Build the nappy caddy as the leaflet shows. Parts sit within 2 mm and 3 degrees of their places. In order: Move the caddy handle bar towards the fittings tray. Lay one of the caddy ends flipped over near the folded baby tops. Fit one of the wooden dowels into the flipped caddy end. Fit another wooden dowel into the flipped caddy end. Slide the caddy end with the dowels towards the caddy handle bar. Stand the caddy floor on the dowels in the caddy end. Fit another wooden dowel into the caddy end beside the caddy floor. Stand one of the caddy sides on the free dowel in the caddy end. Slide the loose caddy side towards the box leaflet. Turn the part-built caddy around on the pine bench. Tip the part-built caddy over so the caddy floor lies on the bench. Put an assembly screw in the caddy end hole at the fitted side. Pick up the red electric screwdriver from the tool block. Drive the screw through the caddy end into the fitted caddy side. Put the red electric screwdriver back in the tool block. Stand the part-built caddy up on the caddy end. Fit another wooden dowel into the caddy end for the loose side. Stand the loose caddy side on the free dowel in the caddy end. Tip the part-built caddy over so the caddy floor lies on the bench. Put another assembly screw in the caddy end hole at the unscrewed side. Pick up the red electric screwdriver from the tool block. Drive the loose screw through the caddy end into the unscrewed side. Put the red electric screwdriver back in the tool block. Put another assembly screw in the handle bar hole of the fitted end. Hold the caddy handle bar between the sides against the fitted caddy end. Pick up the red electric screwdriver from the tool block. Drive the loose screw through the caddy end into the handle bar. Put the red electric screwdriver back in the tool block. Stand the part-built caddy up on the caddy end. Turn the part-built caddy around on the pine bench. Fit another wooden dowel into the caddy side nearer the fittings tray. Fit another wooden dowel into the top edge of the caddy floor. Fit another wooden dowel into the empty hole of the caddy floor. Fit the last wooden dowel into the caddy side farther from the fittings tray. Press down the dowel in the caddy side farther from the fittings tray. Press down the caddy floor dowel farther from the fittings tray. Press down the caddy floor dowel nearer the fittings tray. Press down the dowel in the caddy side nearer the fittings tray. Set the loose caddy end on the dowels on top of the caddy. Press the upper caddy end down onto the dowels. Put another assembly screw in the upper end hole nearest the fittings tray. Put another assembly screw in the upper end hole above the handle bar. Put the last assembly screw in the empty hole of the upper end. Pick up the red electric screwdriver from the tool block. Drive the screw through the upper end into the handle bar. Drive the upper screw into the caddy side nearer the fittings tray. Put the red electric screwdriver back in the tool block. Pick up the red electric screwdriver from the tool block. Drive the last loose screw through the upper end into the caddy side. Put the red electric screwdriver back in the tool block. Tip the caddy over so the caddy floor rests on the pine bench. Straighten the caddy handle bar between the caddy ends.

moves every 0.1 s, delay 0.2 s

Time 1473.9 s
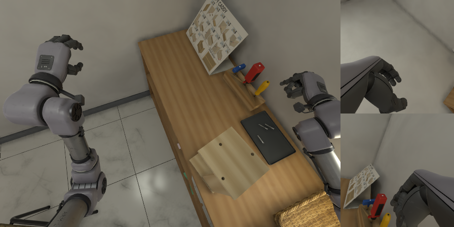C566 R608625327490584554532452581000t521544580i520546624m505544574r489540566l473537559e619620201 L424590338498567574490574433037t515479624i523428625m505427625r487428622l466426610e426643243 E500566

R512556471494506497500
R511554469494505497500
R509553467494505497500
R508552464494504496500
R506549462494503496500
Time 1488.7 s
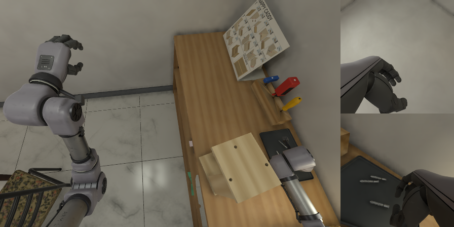C566 R637687266500600500600500500006t516531608i522561610m505543574r489540566l473538560e607630184 L424590338498567574490574433037t515479624i523428625m505427625r487428622l466426610e426643243 E500566

R500506503
R500513507499500500500
R499520508
R499522507
R500520503
R500515501
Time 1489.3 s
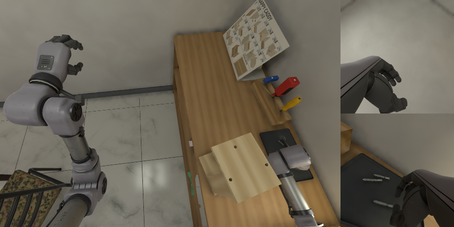C566 R637693269500600499600500500006t516531608i522561610m505543574r489540566l473538560e601637187 L424590338498567574490574433037t515479624i523428625m505427625r487428622l466426610e427643243 E500566

R500509499
R500504500
hold
Ri500501500
hold
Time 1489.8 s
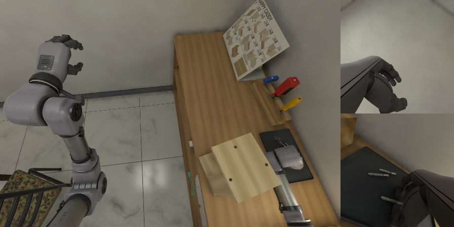C566 R637698269500600499600500500006t516532608i522561609m505543574r489540566l473538560e598639188 L424590338498567574490574433037t515479624i523428625m505427625r487428622l466426610e426643243 E500566

hold
R500501500
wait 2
Rt500502501i500498501
Rt500504501i500496501
Ri500496500
Rt500504500i500495500
Ri500495500
Rt500502500i500495500
Rt500503500i500495500
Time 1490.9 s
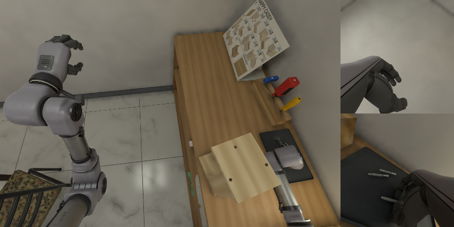C566 R637698269500600500600500500000t516536608i522556609m505543574r489540566l473538560e598639188 L424590338498567574490574433037t515479624i523428625m505427625r487428622l466426610e426643243 E500566

Rt500500499i500499499l500500499
Rt500503498i500498498m500500497r500500497l500500498
Rl500500497
Rt501504499i500496499m500500497r500500497
Rm500500497r500500497l500500498
